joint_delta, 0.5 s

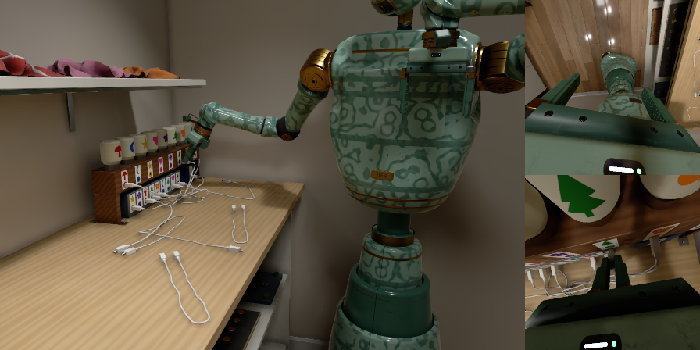R joints -33 33 73 92 66 -90 42, 85 -778 121, 18 -48 -86, -94 -34 -1, 11. L joints 117 42 -87 133 -102 112 -125, 295 141 359, 0 0 -100, 0 -100 0, 110. Torso joints 407. Base. Camera 1196 317 412, -81 -54 -22, -56 83 0

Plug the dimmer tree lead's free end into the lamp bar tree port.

R515530493447489527474489 L500495500497500500502500 B500500500
